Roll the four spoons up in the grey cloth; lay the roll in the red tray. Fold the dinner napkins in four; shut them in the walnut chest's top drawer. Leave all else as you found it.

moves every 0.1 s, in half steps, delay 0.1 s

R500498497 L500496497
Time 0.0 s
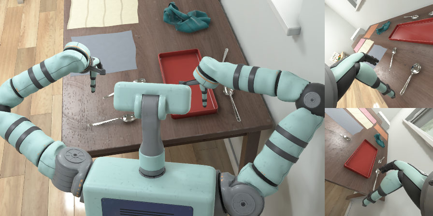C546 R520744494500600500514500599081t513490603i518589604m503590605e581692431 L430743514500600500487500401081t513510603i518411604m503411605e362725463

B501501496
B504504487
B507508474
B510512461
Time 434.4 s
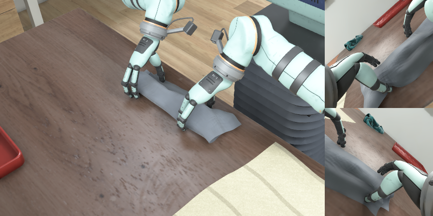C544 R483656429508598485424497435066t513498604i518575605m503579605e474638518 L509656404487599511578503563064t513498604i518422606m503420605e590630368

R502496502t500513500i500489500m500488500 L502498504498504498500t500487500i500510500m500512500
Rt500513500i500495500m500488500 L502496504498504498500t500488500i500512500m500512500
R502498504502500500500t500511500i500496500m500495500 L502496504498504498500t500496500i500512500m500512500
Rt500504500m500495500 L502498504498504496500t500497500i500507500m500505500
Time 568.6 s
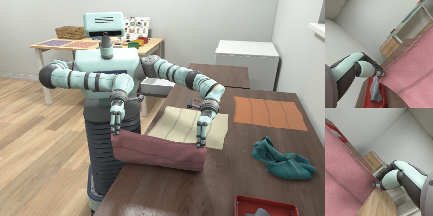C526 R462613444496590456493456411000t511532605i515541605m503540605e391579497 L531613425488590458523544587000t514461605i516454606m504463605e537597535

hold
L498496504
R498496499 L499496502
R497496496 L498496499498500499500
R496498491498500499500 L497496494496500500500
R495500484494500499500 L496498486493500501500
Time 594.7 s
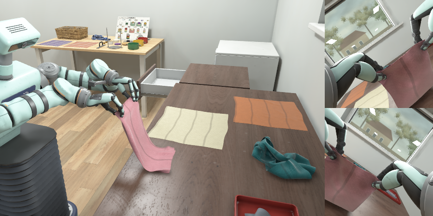C526 R465595449558580511580445478000t512531605i514542605m504541606e377579388 L474596480545581461420555522000t513470605i520459605m504459606e434614566

R506434501504500514500e500456516 L504434500504500514500
R504434502504500514500 L504434500504502514500
R504434502504500514500 L504434500501502514500
R504438500504502514500 L506438501502500513500
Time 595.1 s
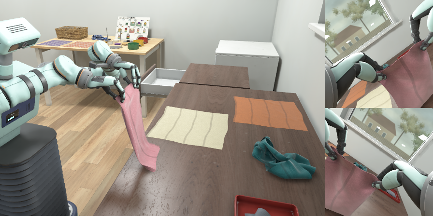C526 R467582449549586514586454477000t512531605i514542605m504541606e376569392 L475582480535586464414545524000t513470605i520459605m504459606e436601562

R504440500502502513500 L506442501505500512500
R504448500502500510500 L504448502503500511500
R502458501502500508500 L502458501501500507500
R499472502502500505500 L500470500500500504500
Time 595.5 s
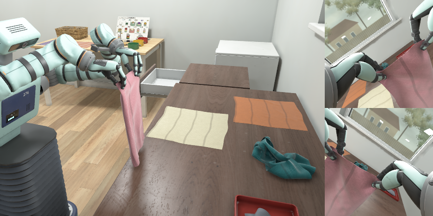C526 R468570449541590516590463475000t512531605i514542605m504541606e378562397 L477571480527590466410537526000t513470605i520459605m504459606e436590557

R500480500501500503500 L499480502501500503500
R500488500 L499488502
hold
hold
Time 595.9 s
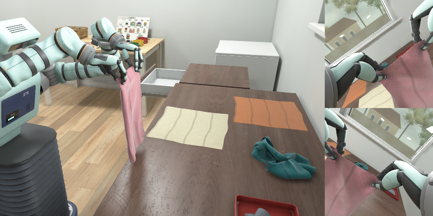C526 R468567449539591516590466475000t512531605i514542605m504541606e378561399 L477567480525591466410535526000t513470605i520459605m504459606e436586555

hold
hold
hold
hold
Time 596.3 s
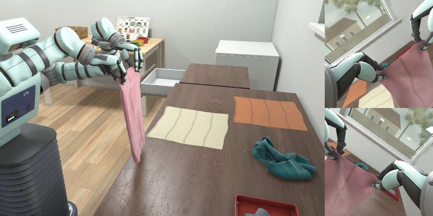C526 R468567449539591516590465475000t512531605i514542605m504541606e378561399 L477567480525591466410535526000t513470605i520459605m504459606e436586555

hold
hold
hold
hold
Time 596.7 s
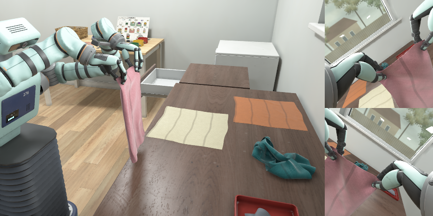C526 R468567449539591516590465475000t512531605i514542605m504541606e378561399 L477567480525591466410535526000t513470605i520459605m504459606e436586555

hold
hold
hold
hold
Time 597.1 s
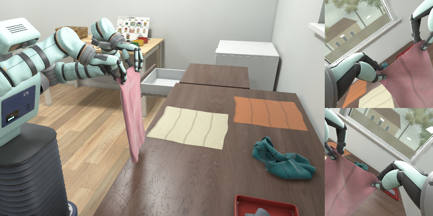C526 R468567449539590516590465475000t512531605i514542605m504541606e378561399 L477567480525591466410535526000t513470605i520459605m504459606e436586555

hold
hold
hold
B500502500
B500505500
